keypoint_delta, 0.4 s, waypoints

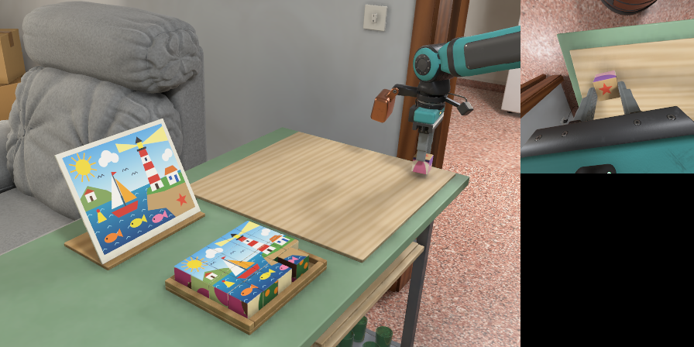R 408 508 1235, 0 100 0, -49 0 -87, 39. Camera 577, 0 42 91, 100 -1 0

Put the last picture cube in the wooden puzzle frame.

R463436453479501501520500499
